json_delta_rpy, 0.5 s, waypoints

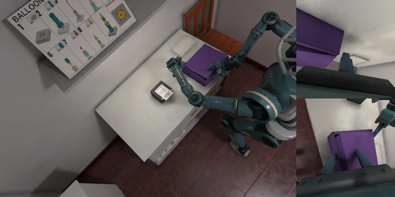R 428 129 94, 53 35 -77, 79 11 60, 62. L 650 205 64, 24 -57 -79, 92 39 0, 0. Base. Camera -14 743 1247, 45 -12 -88, -60 -78 -20

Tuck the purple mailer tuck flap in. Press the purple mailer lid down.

{"right": {"position": {"x": -4.1, "y": -0.6, "z": -37.2}, "rotation": {"roll": 0.1, "pitch": 0.1, "yaw": 0.2}, "grip": 0.56}, "left": {"position": {"x": 0.7, "y": 1.2, "z": 42.0}, "rotation": {"roll": 0.0, "pitch": 0.0, "yaw": 0.1}}}
